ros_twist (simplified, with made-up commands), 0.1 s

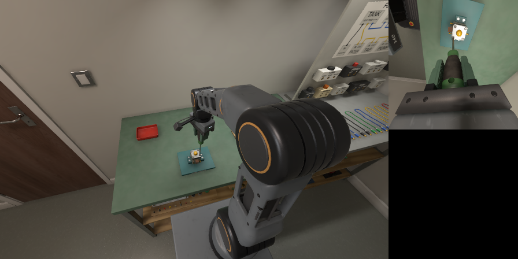R 412 9 233, 0 0 -100, 93 36 0, 31. Base. Head -15 47. Camera 16 146 715, 66 -18 -73, -26 -97 0

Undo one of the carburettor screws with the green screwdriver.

twist: {linear: {x: 0.001, y: 0.001, z: 0.030}, angular: {x: 0.01, y: -0.02, z: -0.28}}
gripper: {position: 0.023}
cmd_vel: {linear: {x: 0.000, y: 0.000}, angular: {z: 0.00}}
head: {pan: 0.00, tilt: 0.00}
